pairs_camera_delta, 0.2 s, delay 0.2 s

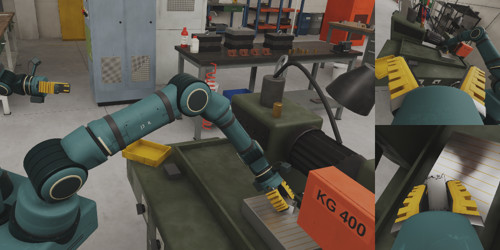R 315 249 1046, 57 82 -7, -56 32 -76, 33. L -418 -123 1108, 99 9 9, 8 12 -99, 87. Camera 732, 5 -91 -42

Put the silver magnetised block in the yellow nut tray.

R: position x=-22 y=-30 z=+10 rotation rx=+0.0 ry=-0.5 rz=-0.1 grip=-10 | L: position x=+0 y=+0 z=+0 grip=+1
